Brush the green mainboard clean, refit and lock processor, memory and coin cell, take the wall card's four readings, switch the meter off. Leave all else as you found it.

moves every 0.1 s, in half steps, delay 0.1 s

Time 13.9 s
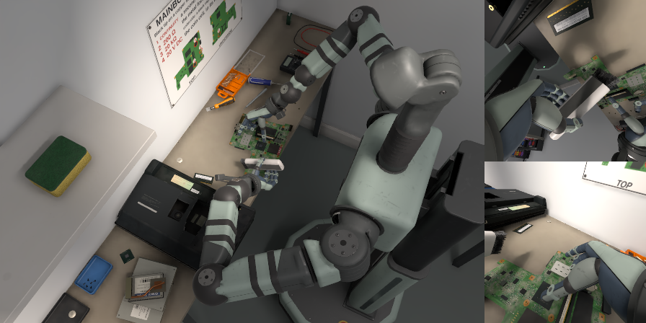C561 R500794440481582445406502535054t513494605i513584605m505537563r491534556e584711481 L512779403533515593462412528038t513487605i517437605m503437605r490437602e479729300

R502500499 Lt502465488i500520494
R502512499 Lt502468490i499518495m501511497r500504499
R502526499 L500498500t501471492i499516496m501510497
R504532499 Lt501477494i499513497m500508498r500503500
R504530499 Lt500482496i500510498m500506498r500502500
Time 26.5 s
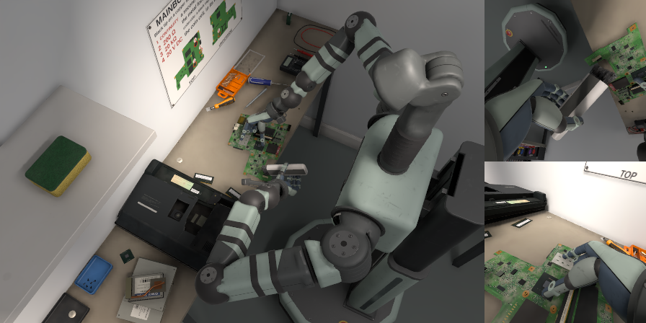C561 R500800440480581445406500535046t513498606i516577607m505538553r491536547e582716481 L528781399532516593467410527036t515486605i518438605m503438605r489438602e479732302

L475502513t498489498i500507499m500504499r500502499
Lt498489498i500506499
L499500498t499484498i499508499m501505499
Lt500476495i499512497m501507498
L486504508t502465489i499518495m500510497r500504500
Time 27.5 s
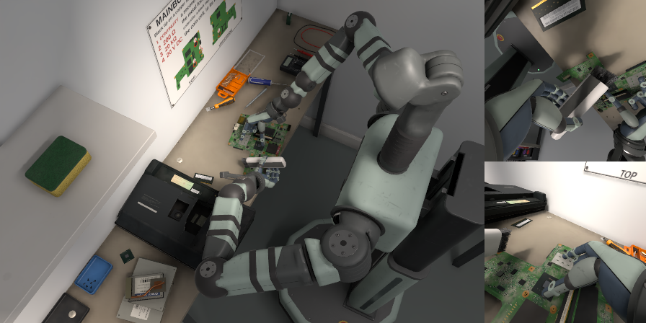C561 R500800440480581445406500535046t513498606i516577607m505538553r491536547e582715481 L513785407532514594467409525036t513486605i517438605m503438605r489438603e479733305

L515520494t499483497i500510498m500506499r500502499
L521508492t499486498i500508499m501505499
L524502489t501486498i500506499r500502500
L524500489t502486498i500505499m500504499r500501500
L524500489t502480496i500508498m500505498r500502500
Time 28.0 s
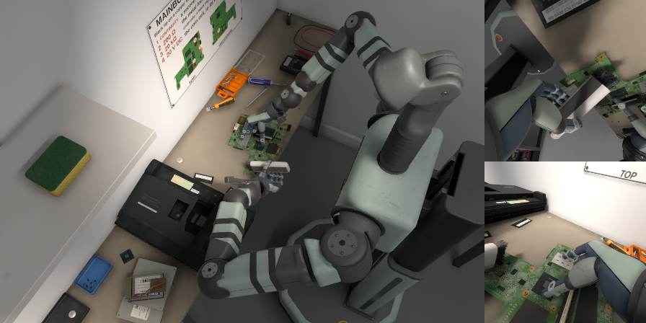C561 R500800440480581445406500535046t513498606i516577607m505538553r491536547e582715481 L517790406531514594467409525038t511488605i518438605m504438605r489437602e480736305

L524500489t503473494i499513497m500508498r500503499
L524500489t504466490i499517496m500510497r500505499
L524500489t505462487i499519494m500512496e504514493
L526500489499500498500
L525500491t505465489i500518495m500511497
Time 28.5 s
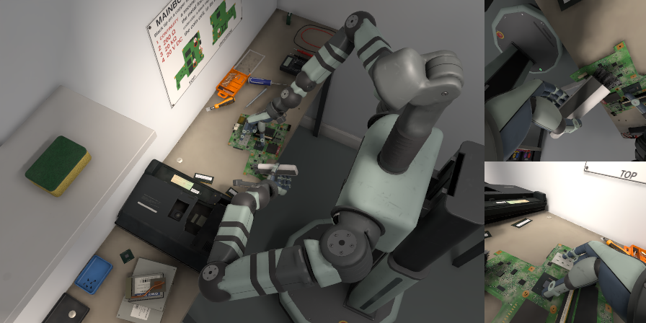C561 R500800440479581445406500535046t513498606i516577607m505538553r491536547e582716481 L524790403531514594467409525036t511487605i517439605m504438605r489437602e481738303

L521490492t505468491i500516496m500510497
L517470493t504474494i500512497m500508498r501503499
L509456495t503480496i500509498m500506498
L502456499t501485497i500507499m500505499r500501500
L484468509t499488498i500506499m500504499
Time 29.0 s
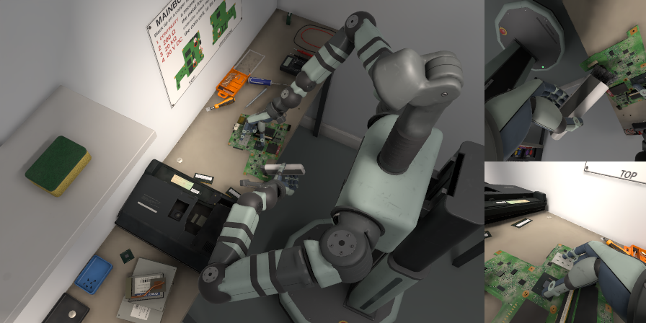C561 R500800440480581445406500535046t513498606i516577607m505538553r491536547e582716481 L529785401531514594466409525037t514487605i517438605m503438605r490438602e480736303

L459484523502498499500t499486498i500508499
L439500535504498499500t499479496i500512498m500507499r500502500
L432512539t501469491i500517495m501510497r501503499
L446524531502500499500t501465489i500520495m501511497r501504499
L475536515502498499500t501467490i500519495e505522511
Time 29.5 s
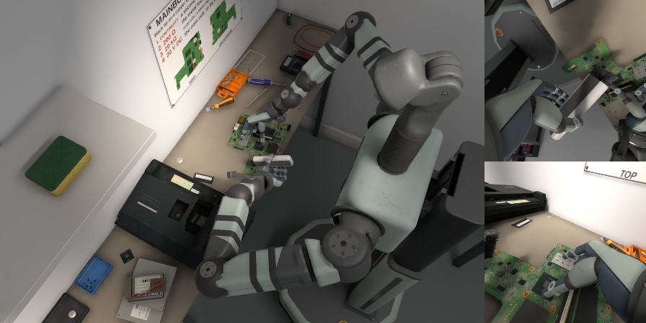C561 R500800440480581445406500535046t513498606i516577607m505538553r491536547e582716481 L517782408531513594465409524037t514487605i517438605m503438605r489438602e479733306

L498540501t501469491i500517496m500510497e509530502
L507532494t500471492i500516496m500509497r500503500
L511520495t499476494i499513497m500508498r500502500
L517508493t500480496i499510498m500506498
L522502490t502484497i499508498m500505498r500502499
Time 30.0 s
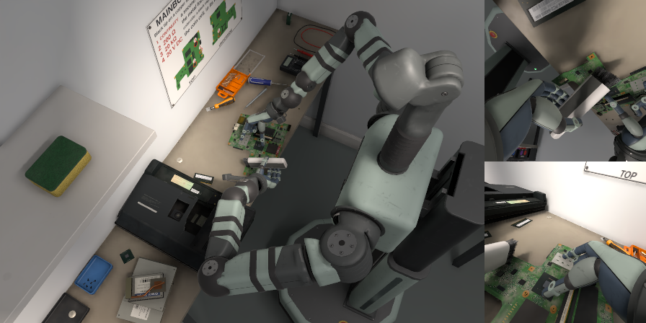C561 R500800440480581445406500535046t513498606i516577607m505538553r491536547e582716481 L515790410530512595465409522037t512487605i518438605m504438605r490437603e480738307

L522500490t503486498i500506499m500505499
L522500490t503487498r500502500
L521498492t503480496i500509498m500506498
L521496492t504471493i500514497m500509498r500503500
L522498490t505464489i499518495m500511497r500505499
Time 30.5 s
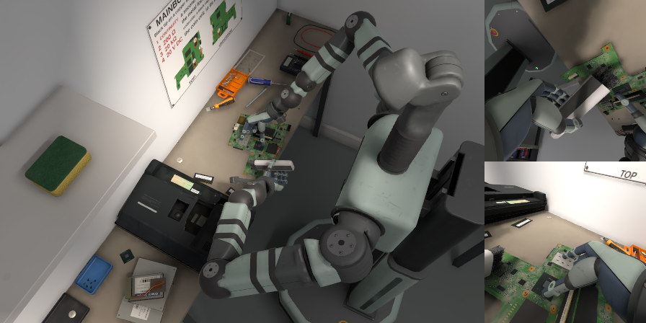C561 R500800440480581445406500535046t513498606i516577607m505538553r491536547e582716481 L521790407530512595465409522038t512488605i518438605m504437605r490436603e480739306

L522500490t505462487i499519494m500512496r500505499
L521502492t504464488
L521504492t504467490i500517496m500510497
L522502490t504471492i500514496m500509497r500504499
L518488491t504476495i500511498m500507498r500503499
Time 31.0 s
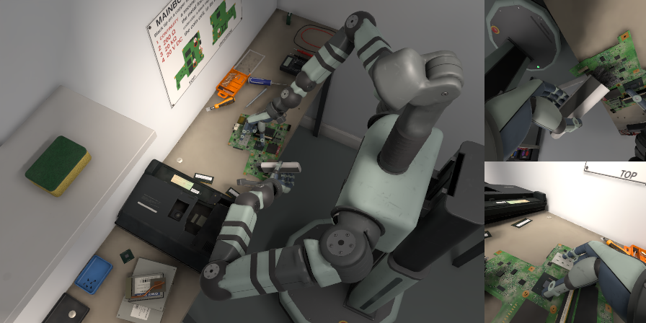C561 R500800440480581445406500535046t513498606i516577607m505538553r491536547e582716481 L526790405530512595465409522036t511487605i517439605m504438605r490437602e481740305

L513470494t504482497i500508499m500506499r500502500
L508456498t502486498i500506499m500504499r500501500e494482500
L504456499t499489498i500506499e494482500
L486468508
L457484526502500499500t499483497i500510498m500506498r500502500
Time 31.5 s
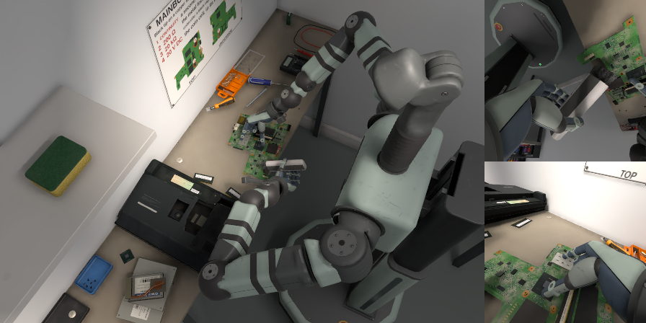C561 R500800440480581445406500535046t513498606i516577607m505538553r491536547e582716481 L530783404530512595465409523038t515487605i517437605m503438605r489438602e480737305

L438500539504500499500t500474494i500514497m500508498r500503499
L433512543504498499500t502463487i499521494m500511496r500505499
L449514532504498499500t502462487
L475506515t501464487m501512496
Lt501466489i501520495m501511497
